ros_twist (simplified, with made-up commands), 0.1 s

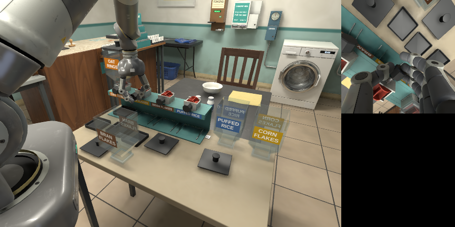R 397 496 161, 0 -1 -100, -97 23 0, 15, tips 0 -21 175, 30 12 176, 0 18 178, -30 20 178. Base. Camera 224 -300 512, 35 80 -48, 91 -40 0

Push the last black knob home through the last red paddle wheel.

twist: {linear: {x: 0.019, y: 0.013, z: -0.002}, angular: {x: 0.00, y: 0.00, z: 0.00}}
gripper: {position: 0.000}
thumb: {thumb_x: 0.000, thumb_y: 0.000, thumb_z: 0.000}
index: {index_x: 0.000, index_y: 0.000, index_z: 0.000}
middle: {middle_x: 0.000, middle_y: 0.000, middle_z: 0.000}
ring: {ring_x: 0.000, ring_y: 0.000, ring_z: 0.000}
cmd_vel: {linear: {x: 0.000, y: 0.000}, angular: {z: 0.00}}
